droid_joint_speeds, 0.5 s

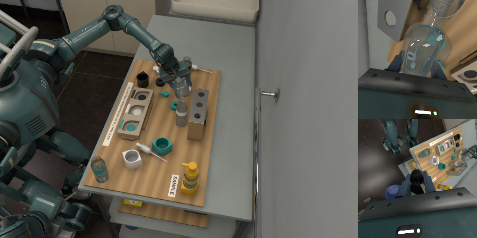R joints 128 70 -96 82 -38 115 -135, 370 -350 325, -15 59 -79, 23 80 56, 29. L joints 112 51 -110 92 -99 80 -31, 563 327 129, 34 21 -92, -89 -26 -38, 61. Torso joints 262. Base. Camera 684 -564 1004, -9 63 -78, 98 18 3

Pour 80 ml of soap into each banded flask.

[0.00, 0.00, 0.00, 0.00, 0.00, 0.00, 0.00, 1.00, 0.06, -0.13, -0.04, -0.05, -0.05, 0.20, -0.02, 0.53, 0.000, 0.000, 0.000, 0.000]
